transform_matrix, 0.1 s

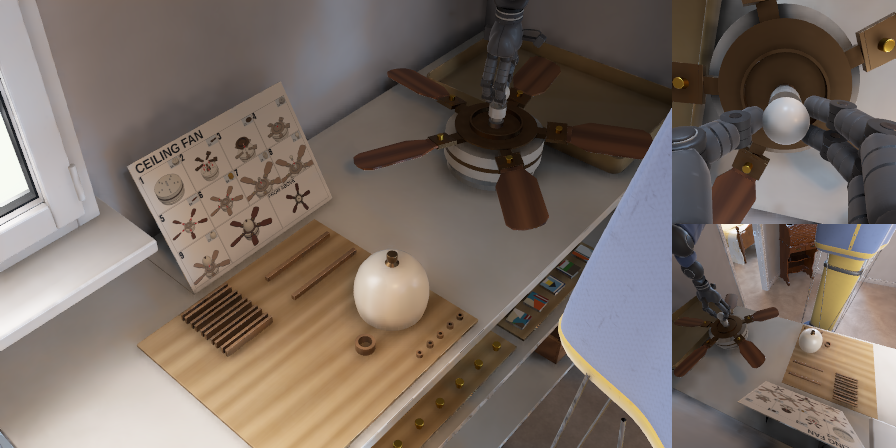R 867 -401 1012, -1 0 -100, -48 88 1, 35, tips 0 -30 177, 15 28 178, -15 27 178. Base. Camera -250 747 1996, 64 -39 -66, -55 -84 -3
matrix: -0.876 -0.483 -0.011 0.867 -0.483 0.876 0.002 -0.401 0.009 0.007 -1.000 1.012; gripper: 0.035; thumb: 0.000 -0.030 0.177; index: 0.015 0.028 0.178; middle: -0.015 0.027 0.178
base: 0.000 0.000 0.000

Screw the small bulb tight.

matrix: -0.996 -0.085 -0.017 0.865 -0.085 0.996 0.002 -0.401 0.017 0.003 -1.000 1.013; gripper: 0.020; thumb: 0.000 -0.022 0.175; index: 0.015 0.023 0.177; middle: -0.015 0.022 0.176
